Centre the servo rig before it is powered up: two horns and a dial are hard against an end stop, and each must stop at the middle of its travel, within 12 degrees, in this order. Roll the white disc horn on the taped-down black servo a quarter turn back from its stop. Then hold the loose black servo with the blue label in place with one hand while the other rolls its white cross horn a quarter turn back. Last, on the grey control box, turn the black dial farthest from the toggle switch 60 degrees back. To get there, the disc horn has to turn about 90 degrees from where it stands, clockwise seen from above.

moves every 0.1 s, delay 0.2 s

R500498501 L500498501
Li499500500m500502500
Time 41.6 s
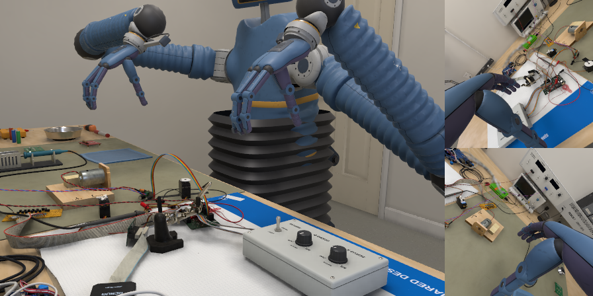C511 R431528518500600500417500445116t515473639i523611642m506611642r489611637e380484634 L519530436500600500583500555116t515527639i523389642m506389642r489389637e626560465

Li497500500m499521499r500512501
Li495500500m498554482r499550491
Li494500500m500566458r500571464
Li495500500m502546444r502558437
Lr502525448
Lm501504484
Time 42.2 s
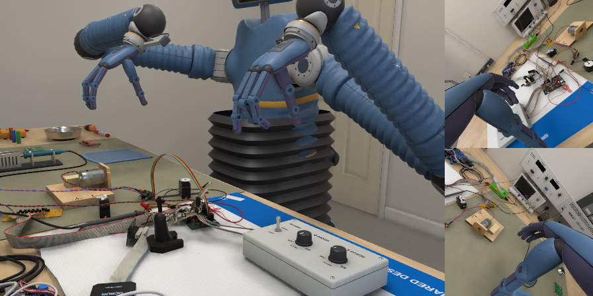C511 R431528518500600500417500445116t515473639i523611642m506611642r489611637e380484634 L519530435500600500583500555094t515527639i518389642m504447620r489444624e626560465

Lm500501496r501500493
hold
Ri499500500m500498500
Ri497500500m499475498r500488501
Ri495500500m499442479r499450491
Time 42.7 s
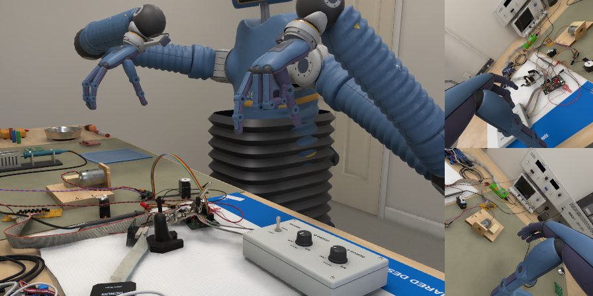C511 R431528518500600500417500445116t515473639i523611642m506610642r489611637e380484634 L519530435500600500583500555085t515527639i515389642m506466581r492469571e626560465

Ri494500500m500434453r500429464
Ri495500500m501457451r502442437
Rm502485465r502475448
Rm501497485
Rm500499493r501500493
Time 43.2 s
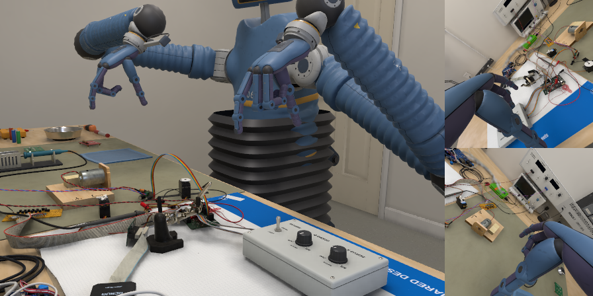C511 R431528518500600500417500445085t515473639i515611642m506536591r490532585e380484634 L519530435500600500583500555085t515527639i515389642m506466581r492469571e626560465

Rt500501500 Lt500499500i500501500
R500500498498501500500t500504502i500496500 L497499506t500496501i500504500
R498501492496502501500t500507503i500493500 L491500514500499500500t500493502i500507500
R496503485494503501500t500509502i500490500 L483502522500497500500t500491502i500509500
R495504478492504501500t500510501i500490500 L477503528500496500500t500490501i500510500
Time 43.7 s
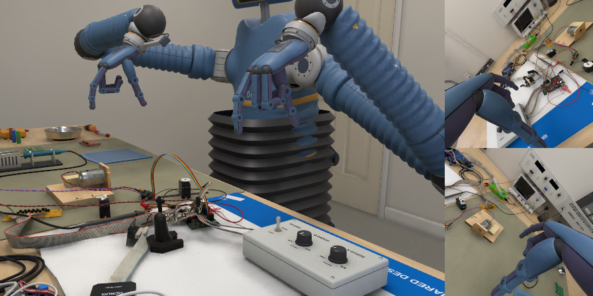C511 R431528517500600498416499446080t515476640i515608642m506534580r491531571e380484634 L518530437500600500583500556081t515525639i515392642m506466581r492469571e626559465

R494506475490505501500t500508502i500490500 L474504532499496500500t500491503i500510500
R494506474490505502500t500510500i500490500 L474504533500496500500t500490501i500510500
R494506474490505502500t500509500i500490500e505509484 L474503533500496501500t500489499i500510500
R495505474490505502500t500508499i500490500 L474504533500496501500t500490499i500510500e485486488
R495506475489505502500t499506500i500490500 L473505533500496501500t500495500i500510500e480491487
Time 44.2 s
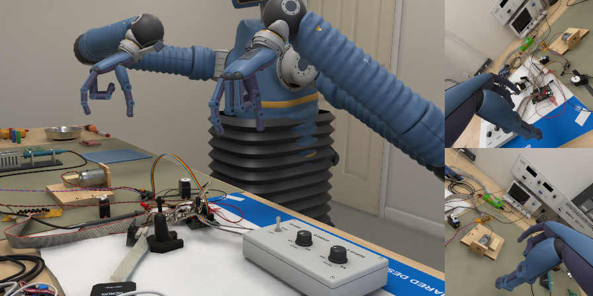C511 R427532503497599484412489453055t515492643i515591642m506534580r492531571e381489628 L505533452501600500579499561055t515508643i515409642m506466581r492469571e624552460

R494506474489505502500t500507498i500490500 L472507532500496501500t500495498i500511500e476491487
R494507474490505502500t500507499i500490500 L472511529500496501500t500495499i500510500e478489487
R494505474490505502500t500506501i500489500 L473515527500496500500t500495500i500505500e473501490
R495506474490505502500t500508501i500490500 L474521523501496500500t500493501i500503500
R494505474489505502500t500510501i500495500 L474525519501497501500t500499500i500501500
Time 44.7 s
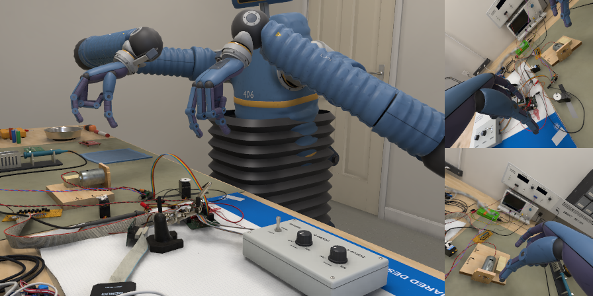C511 R423536486491593465409478466036t515502643i515572642m506534580r492531571e384495619 L489540469501600499573500568038t515499643i515426642m506466581r492469571e609545452

R496506477490505502500t500511501i500497500 L478526514500497501500t499497501i500505499m500500498r500499498
R496504482492504501500t499501500i500498500 L484522509500497500500t499499500i500501500m500501500r500500499
R497502487494503501500t499502501i500495499m500499498r500501498 L489517505500498500500t500496500
R498500491496502501500t499502500i500499500m500499500r500500499e505504491 L492512503t500496500r500500501
R499500495497501501500t499504500i500501500e504502493 L496507502499499500500t500495500i500499500
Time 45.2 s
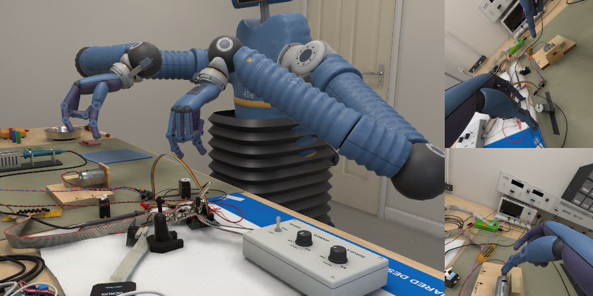C511 R420539474486587453407472476026t516510644i515565642m506535580r491531571e387501613 L479552475500600500570500572033t515495644i515429642m506465580r492468570e598555453

Rt499503500r500500501 Lt499498501i500502500m500500499
Rt499505500 Lt499497500i500504499m501500497r500500497
L500498501t499498500i500499500m500501500r500501500
Rt499505500 Lm500501501r500500501
Rt499503500i500496499m501499499r500500499
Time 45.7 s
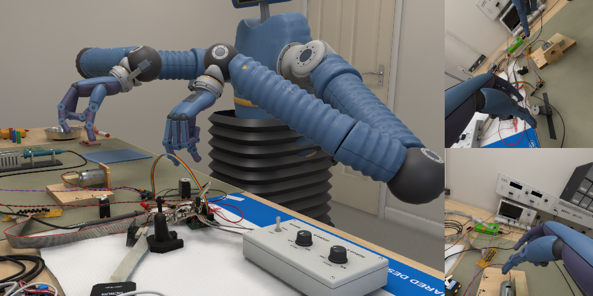C511 R420539472484585451407470479022t516513644i515565642m506535580r491532570e388502611 L477555475500600499569500572028t516491644i515431642m506465579r491468569e596557453

Rt499503500m501499497r500500497
R501497502t499501500i500500501m500499501r500499500 L500496502
R501496502t499502500i500503501r500500501
Rm500499501r500500502 L500497502
hold
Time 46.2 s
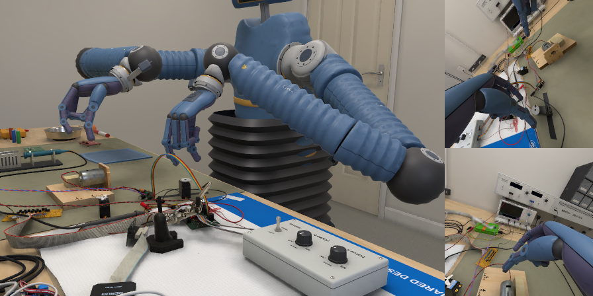C511 R420539472484586451407470478019t516516644i515564642m506535580r492531569e388502611 L477554475500600499569500572029t516491644i515428642m506465580r491468571e596557453

hold
L500507501t499497500i500503500
L499516501501500501500t499495500i500505500
L498521500t499495500
L498520500t499495500i500505500
L498516500t499495500i500505500
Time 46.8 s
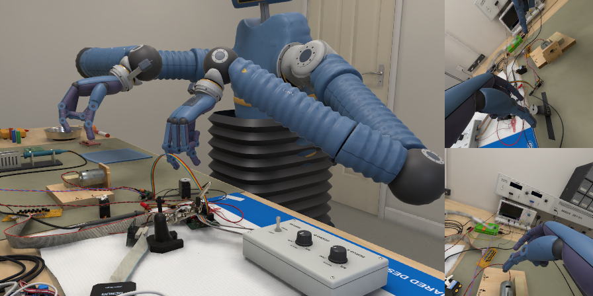C511 R420539472484586451407470478019t516516644i515565642m506535580r491531571e388501611 L477558476500600500569500572026t516489644i515431642m506465580r491468571e598558454

R500498502 L499511501t499495500i500505500
L500504501t499495500i500505500
L500500501t499495500i500505500
Lt499495500i500505500
Lt499495500i500505500
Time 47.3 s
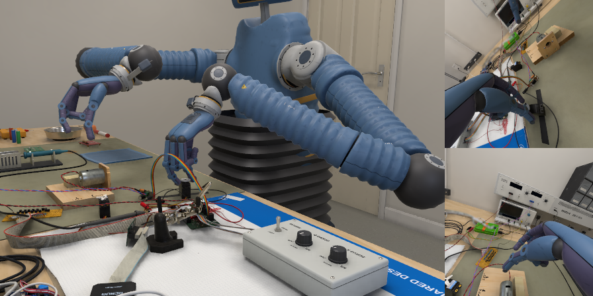C511 R420539472484586451407470478019t516516644i515565642m506535580r491531571e388501611 L476566475500600500569500572016t516483644i515438642m506465580r491468571e601561456

Lt499500500i500505500
Lt499499500i500501499
Lt499493500i501506497m500501499r500500499
Lt499487501i501510496m501500496r500500496
Lt499484500i501513495
Lm500500496r500500496
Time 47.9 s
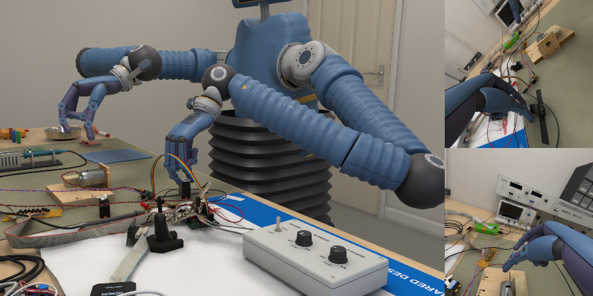C511 R420539472484586451407470478019t516516644i515565642m506535580r491531571e388501611 L476566475500600500569500572011t516480645i516443642m506465580r491468570e601561456

Lt499487500m500500496r500499496
Lm500500496
L500498501500501500500t500487500m500500496r500499497
L500498501500506500500r500499497
L500498501500512500500
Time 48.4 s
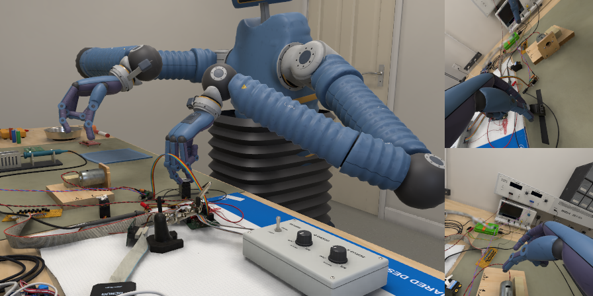C511 R420539472484586451407470478019t516516644i515565642m506535580r491531571e388501611 L476566475500600501569500572010t516479645i515443642m506464577r491467563e601561456

L501498501500520500500m501500496r500499497
L500499501500526500500
L500498501500529501500m500500496r499499498
L500498502500530501500
L500498501500530501500t498488500m500500496r500499499
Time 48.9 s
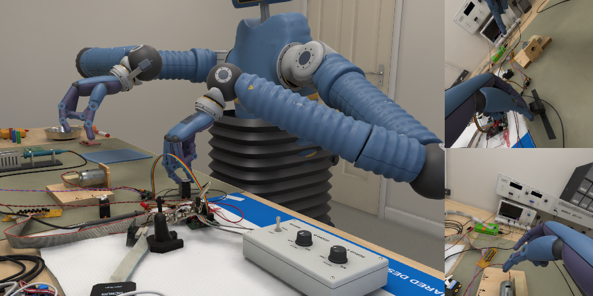C511 R420539472484585451407470478019t516516644i515565642m506535580r491531571e388501611 L476566475501600501589499546010t517478645i515443642m507463574r491466559e608555456

L500499501500529500500
L500499501500523500500m500500496
L500498501501517501500
L500498501501509501500
L500499501500503500500t497488500m501500497
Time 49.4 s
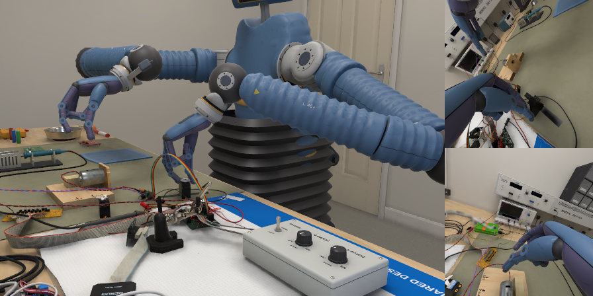C511 R420539472484586451407470478019t516516644i515565642m506535580r491531571e388501611 L476566475500600500600500500010t517478645i515443642m506463569r491465558e615548455

hold
hold
hold
Lt500490500i501509496m500500501r500500501
Lt500503500i500497500m500501502r500501502
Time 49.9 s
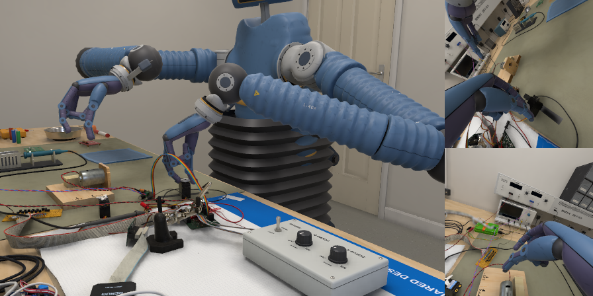C511 R420539472484586451407470478019t516516644i515565642m506535580r491531571e388501611 L476566475500600501600500494010t517478644i515443642m507463568r491465558e615547455

Lt500505500i500495500m500501503r500501503
Lt500504500m500500503r500501503
Li499498500m500500503
Lt501500500m500500503r500501502
Lt501499500i499501500m500500503
Lt500494500i500505499r500500502
Lt499487500i501513497m500500502
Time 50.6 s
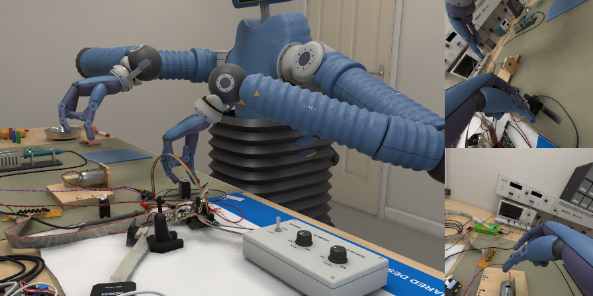C511 R420539472484586451407470478019t516516644i515565642m506535580r491531571e388501611 L476566475500600501600500494017t518483645i514438642m506464572r491466562e615547455

Lt498482500i502518495m500500502
Lt495483499i503516495
Lt495484500r500500501
Lm500500503
Lt496484500i503515494
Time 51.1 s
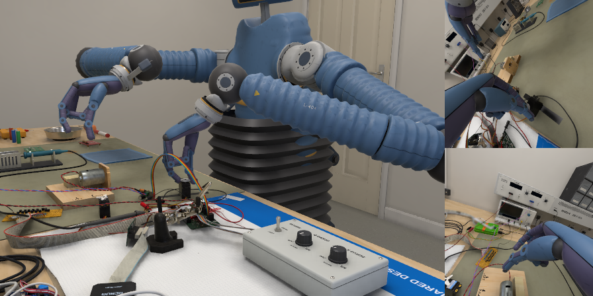C511 R420539472484586451407470478019t516516644i515565642m506535580r491531571e388501611 L476566475500600501600500494010t516478644i515443642m506463573r491466564e615547455

Lt496483500i504516494
Lt496482500i504516494
hold
Lt497481500i501516494
Lt497481499
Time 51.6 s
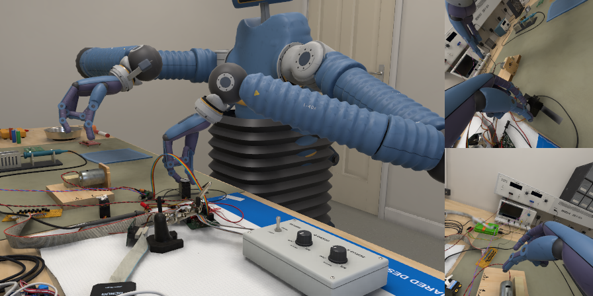C511 R420539472484586451407470478019t516516644i515565642m506535580r491531571e388501611 L476566475500600500600500494009t513478645i520444642m506463574r491466565e615547455

Lt494498499i503502499
L500499503t492501499i503499499
Lt492502499i503498499
Lt495502500i500498500
Lt500503500i495497500
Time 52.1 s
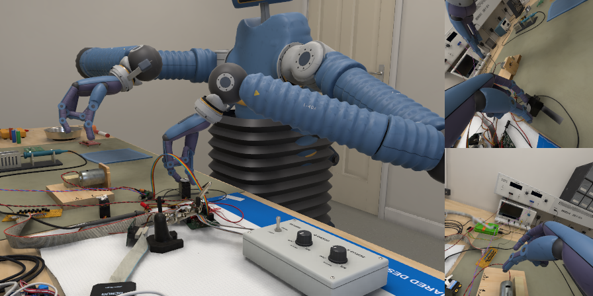C511 R420539472484586451407470478019t516516644i515565642m506535580r491531571e388501611 L476566475500600500600500495012t511480645i525442642m506463574r491466565e615547455

Lt505503500i490497500
Lt506502500i489498500
Lt504497500i494502500
Lt501490500i499509498
Lt499483500i502516496r500501501
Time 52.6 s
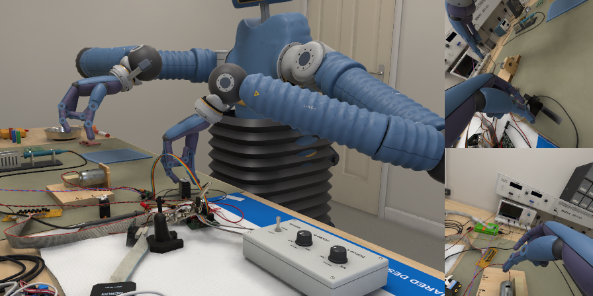C511 R420539472484586451407470478019t516516644i515565642m506535580r491531571e388501611 L476566475500600501600500494016t518482645i514439642m506463575r491466565e615547455

Lt499482499i502517495
Lt495484499
Li503515494
hold
Lt496484500
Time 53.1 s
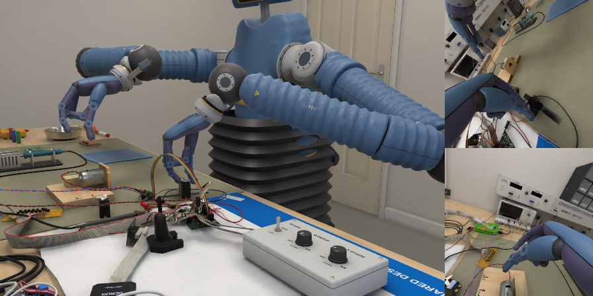C511 R420539472484586451407470478019t516516644i515565642m506535580r491531571e388501611 L476566475500600501600500494010t517478644i514443642m507463575r491467566e615547455

Li503515494
hold
Lt497483500
hold
Li501515494
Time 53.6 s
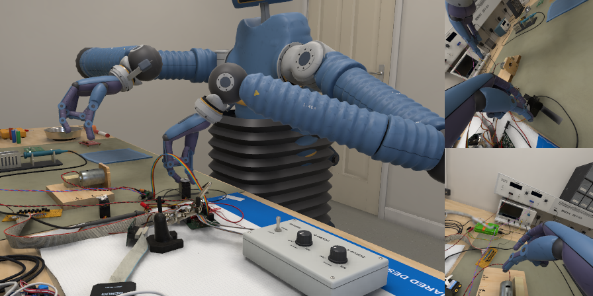C511 R420539472484586451407470478019t516516644i515565642m506535580r491531571e388501611 L476566475500600501600500494010t514478645i517444642m506462575r491467566e615547455

Lt498502500i501498500
Lt498505500i501495500
hold
Lt500502500i498497500
Lt502501500i496499500
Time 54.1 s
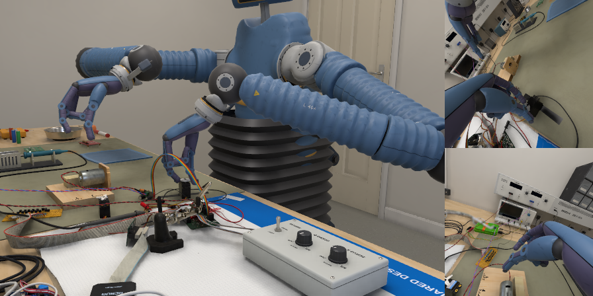C511 R420539472484586451407470478019t516516644i515565642m506535580r491531571e388502611 L476566475500600501600500494015t514482645i519440642m506463575r491467566e615547455

Lt504501500i495500500
Lt503499500i497502500
Lt501493500i499507499
Lt499485500i501514496
Lt498481500i502517495
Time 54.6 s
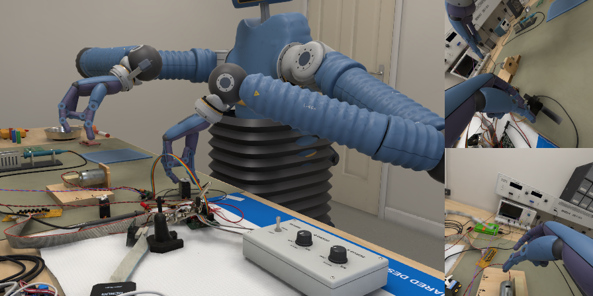C511 R420539472484586451407470478019t516516644i515565642m506535580r491531571e388501611 L476566475500600501600500494016t519482645i514439642m507463576r491467566e615547455

Lt495484499i503516495
hold
Lt495485499
hold
hold
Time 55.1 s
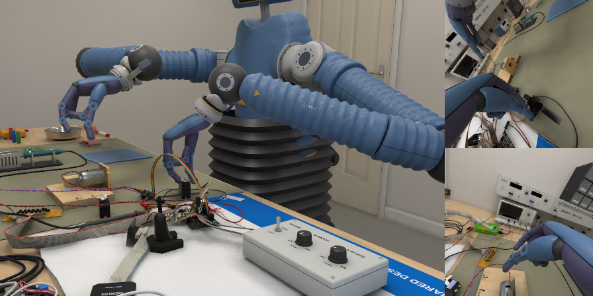C511 R420539472484586451407470478019t516516644i515565642m506535580r491531571e388501611 L476566475500600501600500494010t516478644i515444642m506463575r491467566e615547455

hold
Lt497484500
Li502515494
hold
Lt501486500i502513495
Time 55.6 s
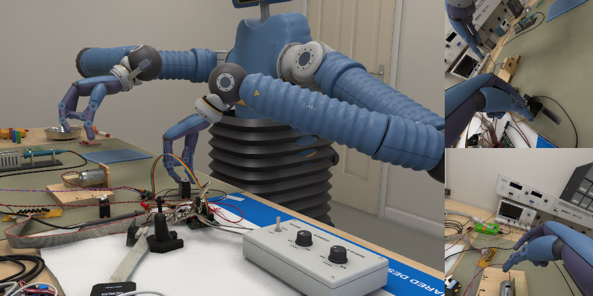C511 R420539472484586451407470478019t516516644i515565642m506535580r491531571e388501611 L476566476500600501600500494010t516478645i515444642m506463575r491467566e615547455

Lt501495500i501504497
Lt500503500i499496499
Lt500504500i499495500
Lt499503500
hold
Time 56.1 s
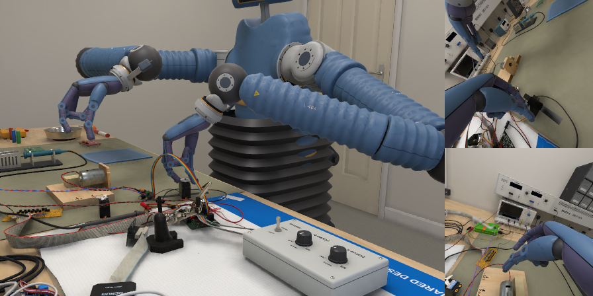C511 R420539472484586451407470478019t516516644i515565642m506535580r491531571e388502611 L476566475500600501600500494014t517481645i515441641m506463576r491467566e615547455

hold
Lt499500500
Lt499499500i500499500m500501501r500500501
Lt498498500i500498501m500501502r500501504
Lr500501505
L500495501i500499500r500501503
L500484501500497500500t498499500
L500471501500492499500
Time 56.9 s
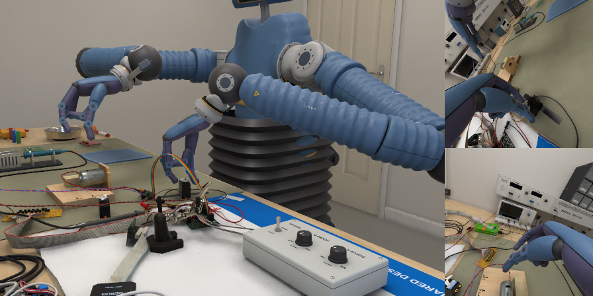C511 R420539472484586451407470478019t516516644i515565642m506535580r491531571e388501611 L476566475500600501600500494017t517482645i515436643m506464576r491468570e615547455

L500456501500488499500
L498447500500486499500
L492445496500485499500
L484452488501485498500
L472466478501485498500
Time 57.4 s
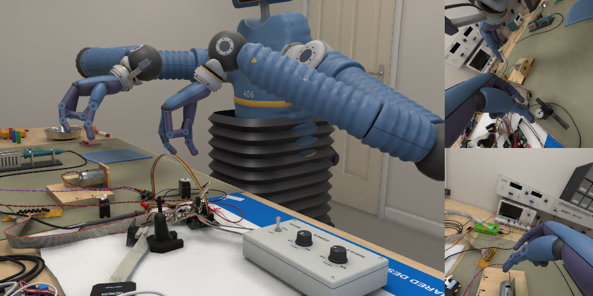C511 R420539472484585451407470478019t516516644i515565642m506535580r491531571e388501611 L475544474501600501599498516017t516482645i515436642m506464576r491469570e604544450

R501499500 L463481470500485498500
R506502496500500499500 L458492467500485499500
R511506491 L457497466500485499500
R516510485501499498500e511508481 L458500465499485499500
R518513482501499498500e514509477 L459505466499485499500
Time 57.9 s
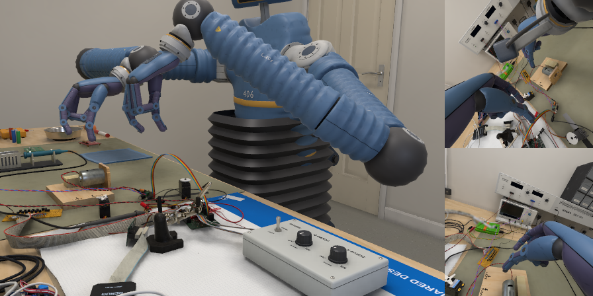C511 R422541470485586451407471478019t516516644i515565642m506535580r491531571e390503608 L456535459504600504590495542017t516482645i515436642m506464576r491469570e576546447

R520516482501499498500e516512475 L463518470499484499500
R519519483501499498500e515515478 L471530477499485499500
R516521484500499498500e514516481 L483534487499488499500
R513522487500499498500e513517483 L494532495499490499500
R509520491500499498500e509516489 L500526499499492500500
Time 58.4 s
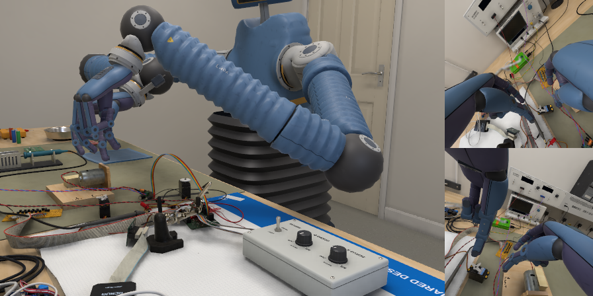C511 R432551460489587453406475476019t516516644i515565642m506535580r491531571e396508598 L439545445506600506576492564017t516482645i515436642m506464576r491469570e561550448

R506517495500499498500 L500518502499495500500
R503513498 L500508502
R501509499
R501503500500500500500 L501499501500500500500
hold
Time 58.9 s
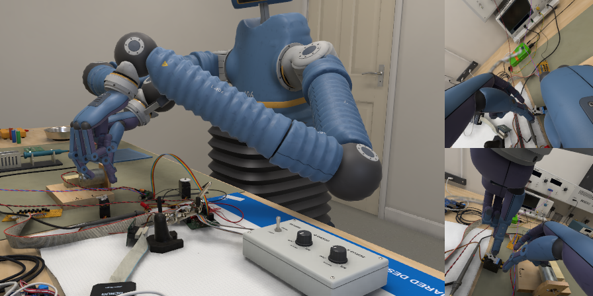C511 R435560456492588453406478475019t516516644i515565642m506535580r491531571e399513595 L438554444506600506570492570017t516482645i515436642m506464576r491469570e562554450

hold
R500499501
R501502498
R503506494
R505511490500499500500e510507489
R505515489
